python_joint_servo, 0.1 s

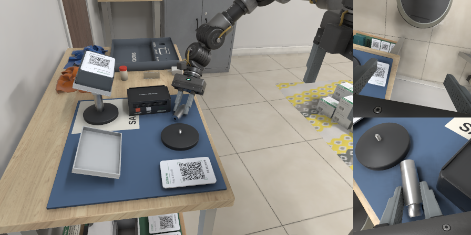R joints 83 76 -125 92 -12 25 -123, 483 -462 25, 40 59 -71, 83 -56 0, 27. L joints 129 -7 -89 116 -67 32 -141, 312 -54 323, 0 0 -100, 0 100 0, 110. Torso joints 756. Base. Camera 641 269 546, -15 -79 -60, -98 18 2
right.servo_j([1.447, 1.327, -2.177, 1.601, -0.209, 0.439, -2.154])
right.gripper.move(0.027)
left.servo_j([2.249, -0.117, -1.553, 2.021, -1.176, 0.565, -2.452])
left.gripper.move(0.110)
torso.move(0.756)
base.move(0.000, 0.000, 0.000)

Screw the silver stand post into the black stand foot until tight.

right.servo_j([1.511, 1.358, -2.159, 1.643, -0.302, 0.437, -2.133])
right.gripper.move(0.021)
left.servo_j([2.249, -0.115, -1.552, 2.025, -1.176, 0.564, -2.449])
